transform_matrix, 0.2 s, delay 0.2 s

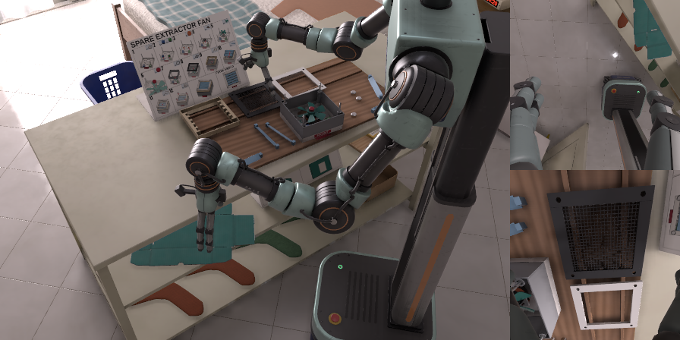R 537 -423 106, -1 1 -100, 63 -78 -1, 126, tips 0 -100 127, 12 100 130, -12 100 130. L 512 318 192, 0 0 -100, 0 -100 0, 126, tips 0 75 145, 12 -74 147, -12 -74 147. Base. Camera 221 1083 1214, 16 -68 -71, -98 -20 -2
right matrix: 0.777 0.630 -0.008 0.537 0.630 -0.777 0.005 -0.423 -0.003 -0.009 -1.000 0.106; gripper: 0.126; thumb: 0.000 -0.100 0.127; index: 0.012 0.100 0.130; middle: -0.012 0.100 0.130
left matrix: 1.000 0.000 -0.002 0.512 0.000 -1.000 0.000 0.318 -0.002 0.000 -1.000 0.192; gripper: 0.126; thumb: 0.000 0.075 0.145; index: 0.012 -0.074 0.147; middle: -0.012 -0.074 0.147
base: 0.000 0.000 0.000

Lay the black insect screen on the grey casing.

right matrix: 0.773 0.634 0.001 0.552 0.634 -0.773 0.001 -0.429 0.001 0.000 -1.000 0.049
left matrix: 1.000 0.000 -0.002 0.512 0.000 -1.000 0.000 0.318 -0.002 0.000 -1.000 0.193
